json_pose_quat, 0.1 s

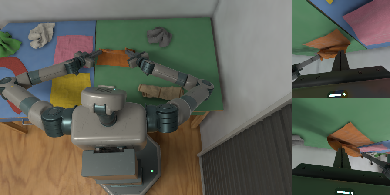R 631 -51 890, 69 50 -52, -52 85 11, 2. L 636 131 892, 66 -54 -53, 57 81 -12, 2. Base. Camera -215 -135 2357, 34 -2 -94, -3 -100 1
{"right": {"position": [0.631, -0.051, 0.890], "rotation": [0.454, -0.211, 0.846, 0.181], "gripper": 0.002}, "left": {"position": [0.636, 0.131, 0.892], "rotation": [0.446, 0.236, 0.841, -0.194], "gripper": 0.002}, "base": [0.000, 0.000, 0.000]}

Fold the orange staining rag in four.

{"right": {"position": [0.628, -0.051, 0.889], "rotation": [0.459, -0.217, 0.843, 0.180], "gripper": 0.001}, "left": {"position": [0.634, 0.132, 0.890], "rotation": [0.450, 0.242, 0.837, -0.197], "gripper": 0.000}}
